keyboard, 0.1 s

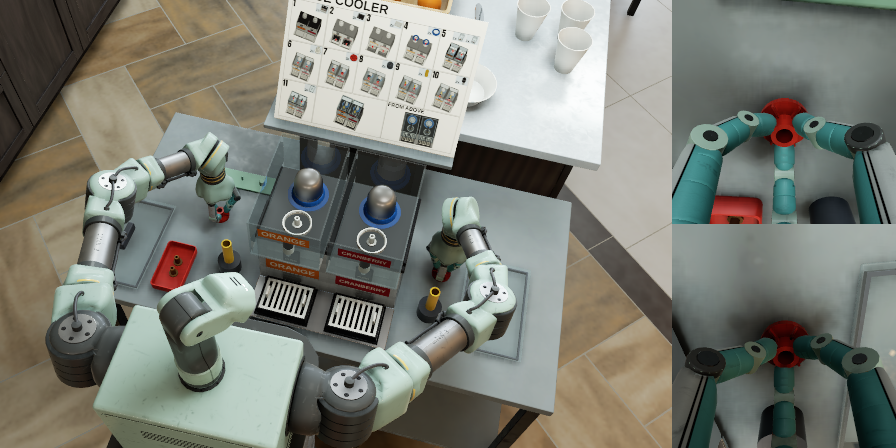R 324 1483 840, 0 100 0, 66 0 -76, 16, tips 0 -15 146, 15 8 147, -13 8 146. L -240 1486 1000, 0 100 1, 93 0 36, 16, tips 0 17 146, 14 -8 146, -14 -8 146. Base. Camera 1512, 3 84 54, 100 -4 0

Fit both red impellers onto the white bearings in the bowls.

R> r15 x15 L> r14 x15
